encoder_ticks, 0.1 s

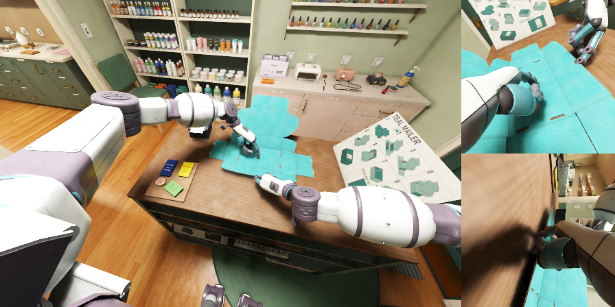R joints 75 52 -110 128 -12 -47 23, 544 -77 34, 77 -15 -62, 17 99 -3, 0, tips 45 96 117, 41 135 150, 8 50 80. L joints 85 33 -101 73 123 -56 -58, 688 88 14, -21 2 -98, -8 100 4, 0, tips 45 -96 117, 41 -137 149, 7 -50 80. Torso joints 562. Base. Head 14 49. Camera 112 20 660, 64 16 -75, 25 -97 0
2907,2636,798,3499,1916,1509,2306,0,45,96,117,41,135,150,8,50,80,3013,2429,903,2876,3444,1410,1385,0,45,-96,117,41,-137,149,7,-50,80,562,0,0,2048,2211,2601

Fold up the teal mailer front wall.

2905,2638,802,3500,1912,1511,2313,0,44,96,117,37,137,149,8,50,80,3018,2424,892,2876,3429,1411,1399,0,45,-96,117,39,-135,150,7,-50,80,561,0,0,2048,2210,2600
